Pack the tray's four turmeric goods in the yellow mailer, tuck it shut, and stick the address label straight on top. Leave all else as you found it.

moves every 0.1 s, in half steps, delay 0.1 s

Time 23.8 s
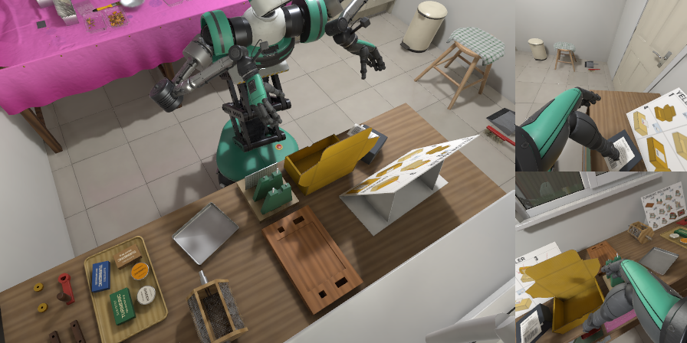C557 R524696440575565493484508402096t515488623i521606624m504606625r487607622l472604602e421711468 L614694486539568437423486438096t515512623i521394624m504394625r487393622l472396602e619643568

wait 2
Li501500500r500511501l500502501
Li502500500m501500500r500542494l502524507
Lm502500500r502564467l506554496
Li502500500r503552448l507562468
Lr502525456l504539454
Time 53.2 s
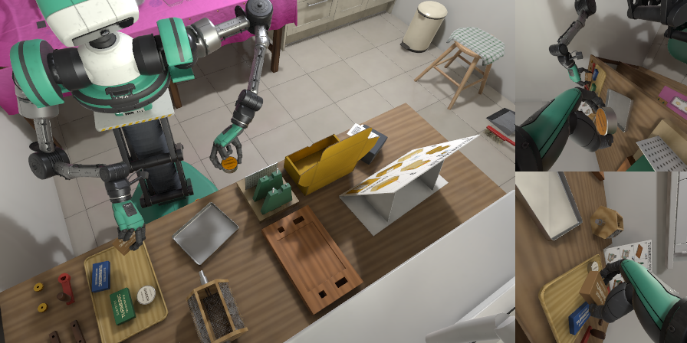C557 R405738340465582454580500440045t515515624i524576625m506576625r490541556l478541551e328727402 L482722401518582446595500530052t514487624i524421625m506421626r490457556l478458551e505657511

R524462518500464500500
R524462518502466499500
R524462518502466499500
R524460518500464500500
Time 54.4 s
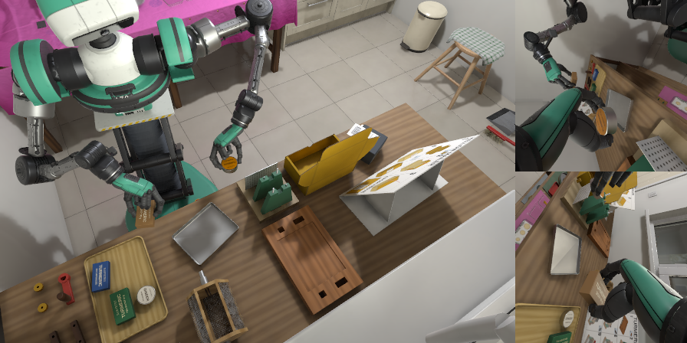C557 R423714352509582443599501516045t515515624i524576625m506576625r490543556l478541551e327717389 L482722401518582446595500530052t514487624i524421625m506421626r490457556l478458551e505657511

R513478509500480500500
R505490505
R501496502
hold
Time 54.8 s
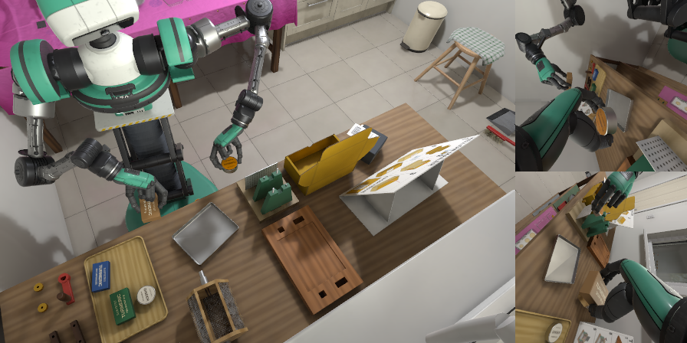C557 R426709354517582445595501530045t515515624i524576625m506576625r490543556l478541551e329715386 L482722401518582446595500530052t514487624i524421625m506421626r490457556l478458551e505657511

hold
B500501500
B500505501
B499510502
R504498501500498500500 B498515504
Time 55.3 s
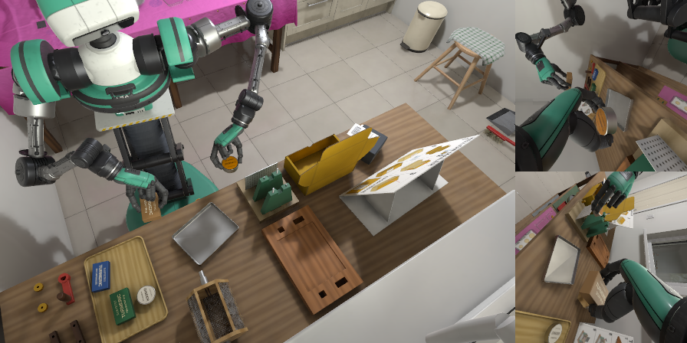C557 R427709354517582445595500530045t515515624i524576625m506576625r490543556l478541551e330715386 L483722401518582446595500531052t514487624i524421625m506421626r490457556l478458551e506657511

R505498503 B497520505
B497525506
B497530507
B496534508
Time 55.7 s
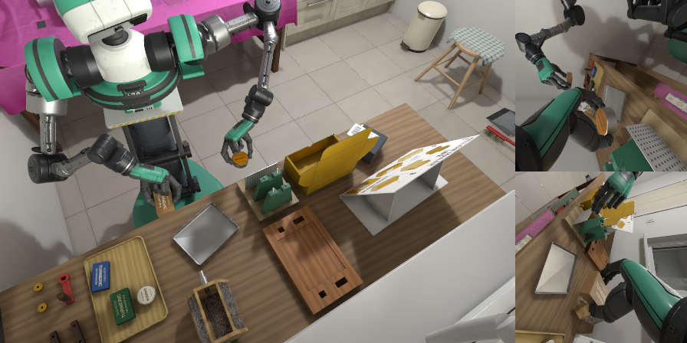C557 R438709359519582446595500533045t515515624i524576625m506576625r490543556l478541551e338715389 L493722407519582446595500532052t514487624i524421625m506421626r490457556l478458551e513657517

B495538509
B495541510
B495544511
B494547511
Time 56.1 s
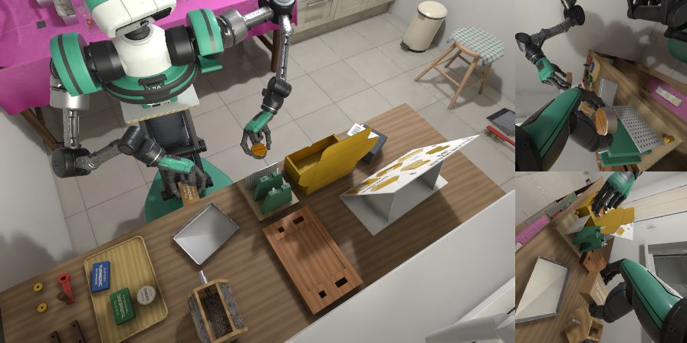C557 R456709368520582446594500535045t515515624i524576625m506576625r490543556l478541551e355715395 L510722417520582446594500535052t514487624i524421625m506421626r490457556l478458551e526657527

B494550512
B494552512
B493553513
B493554513
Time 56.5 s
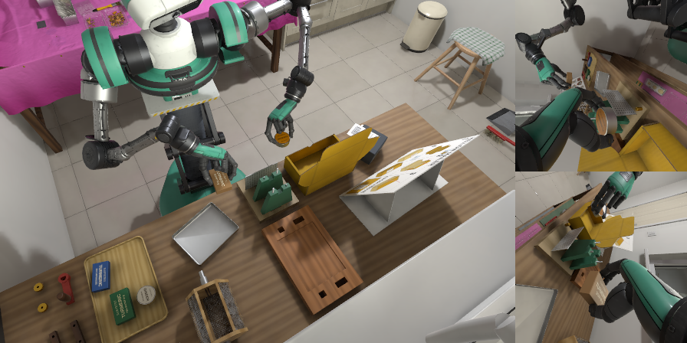C557 R480709379522582447592500538045t515515624i524576625m506576625r490543556l478541551e377715403 L531722431522582447592500538052t514487624i524421625m506421626r490457556l478458551e543657541

B493555513
B493555513
B493554513
B494553513
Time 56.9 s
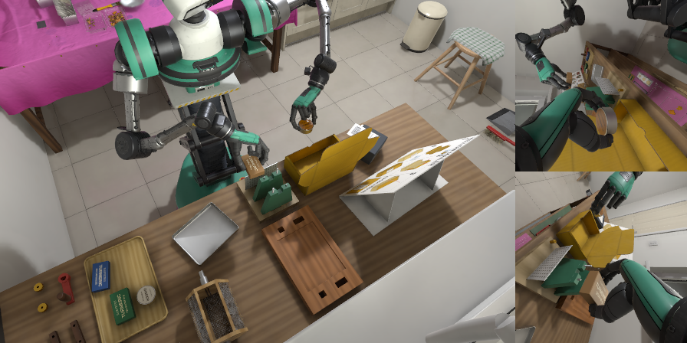C557 R505709394524582448591500542045t515515624i524576625m506576625r490543556l478541551e401715413 L554722447524582448591500542052t514487624i524421625m506421626r490457556l478458551e561657557

B494551512
B494549512
B494546511
B495544511
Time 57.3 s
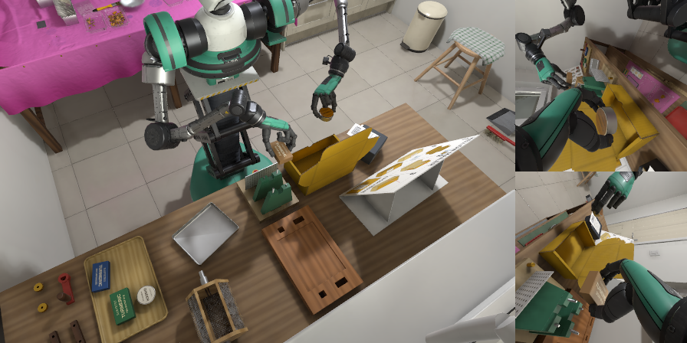C557 R527709407526582449589500545045t515515624i524576625m506576625r490543556l478541551e423715423 L575722462526582449589500545052t514487624i524421625m506421626r490457556l478458551e578657573

B495541510
B495537509
B496532508
B497528507
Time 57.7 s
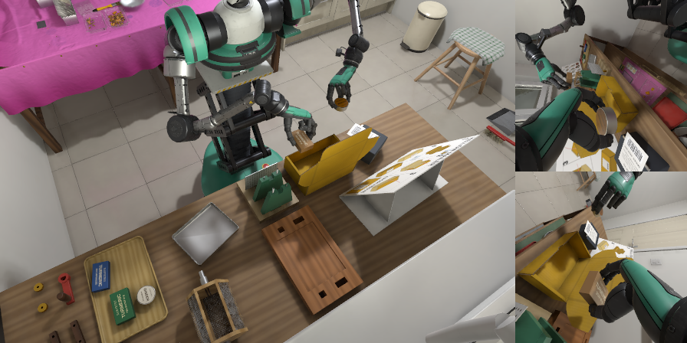C557 R545709419527582449588501548045t515515624i524576625m506576625r490543556l478541551e441715432 L591722475527582450588500548052t514487624i524421625m506421626r490457556l478458551e591657587

B497523505
B498519504
B499514503
B499509502
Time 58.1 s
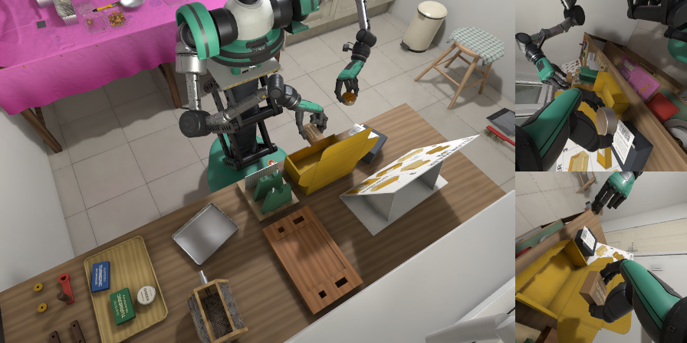C557 R554709425528582450587501549045t515515624i524576625m506576625r490543556l478541551e451715437 L599722482528582450587500549052t514487624i524421625m506421626r490457556l478458551e598657595

hold
hold
hold
hold
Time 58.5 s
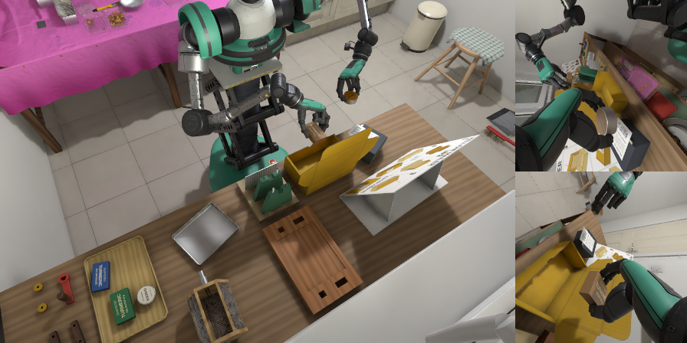C557 R555709426528582450587500550045t515515624i524576625m506576625r490543556l478541551e453715438 L600722483528582450587500549052t514487624i524421625m506421626r490457556l478458551e600657596

hold
hold
R501520498 Lt502487499i498506500
R504544493
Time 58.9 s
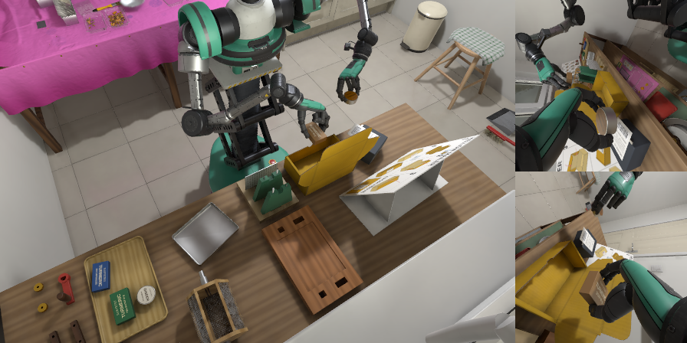C557 R555709426528582450587500550045t515515624i524576625m506576625r490543556l478541551e453715438 L600722483528582450587500549052t514487624i524421625m506421626r490457556l478458551e600657596

R507570488
R510590485
R512602484
R510602485
